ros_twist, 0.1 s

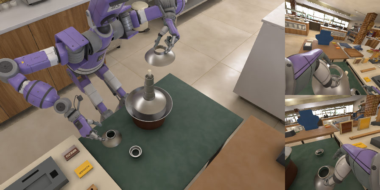R 415 -355 83, 37 56 -75, 83 -55 0, 48, tips 15 4 125, 15 90 126, 6 43 75, -10 40 66. L 489 18 406, -8 -72 -69, -99 12 0, 31, tips 15 -15 125, 15 -78 125, 6 -45 62, -10 -42 56. Base. Camera 946 -652 977, -44 51 -74, 77 64 -1

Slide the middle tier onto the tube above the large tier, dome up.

right_twist: {linear: {x: 0.000, y: 0.000, z: 0.000}, angular: {x: 0.00, y: 0.00, z: 0.00}}
right_gripper: {position: 0.048}
right_thumb: {thumb_x: 0.000, thumb_y: 0.000, thumb_z: 0.000}
right_index: {index_x: 0.000, index_y: 0.000, index_z: 0.000}
right_middle: {middle_x: 0.000, middle_y: 0.000, middle_z: 0.000}
right_ring: {ring_x: 0.000, ring_y: 0.000, ring_z: 0.000}
left_twist: {linear: {x: 0.032, y: -0.219, z: -0.042}, angular: {x: 0.01, y: 0.00, z: -0.03}}
left_gripper: {position: 0.016}
left_thumb: {thumb_x: 0.000, thumb_y: 0.000, thumb_z: 0.000}
left_index: {index_x: 0.000, index_y: 0.000, index_z: 0.000}
left_middle: {middle_x: 0.000, middle_y: 0.000, middle_z: 0.000}
left_ring: {ring_x: 0.000, ring_y: 0.000, ring_z: 0.000}
cmd_vel: {linear: {x: 0.000, y: 0.000}, angular: {z: 0.00}}
